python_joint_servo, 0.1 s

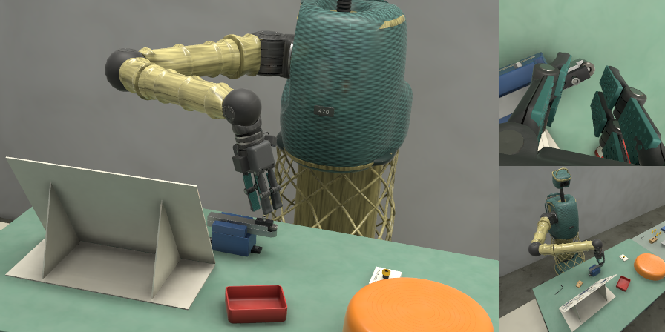R joints 94 33 92 96 102 79 -83, 769 6 131, -2 28 -96, 56 80 22, 34. Torso joints 621. Camera 2304 462 902, -87 -28 -39, -33 94 4
arm.servo_j([1.636, 0.569, 1.605, 1.674, 1.776, 1.387, -1.453])
arm.gripper.move(0.034)
torso.move(0.621)

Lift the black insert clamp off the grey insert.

arm.servo_j([1.616, 0.604, 1.619, 1.690, 1.833, 1.295, -1.096])
arm.gripper.move(0.038)
